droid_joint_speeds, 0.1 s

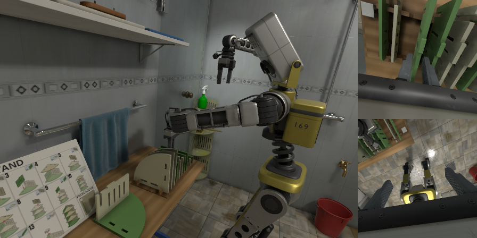R joints 147 24 -109 95 -39 94 -117, 348 -77 520, 0 0 -100, 0 -100 0, 110. L joints 72 27 -86 76 76 -82 -119, 512 140 126, 0 0 -100, -22 98 0, 21. Torso joints 448. Base. Camera -108 928 602, 57 -77 -28, -79 -61 8

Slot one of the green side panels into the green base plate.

[0.00, 0.00, 0.00, 0.00, 0.00, 0.00, 0.00, 0.00, -0.03, 0.00, -0.01, -0.02, -0.02, 0.03, -0.01, 0.81, 0.000, 0.000, 0.000, 0.00]
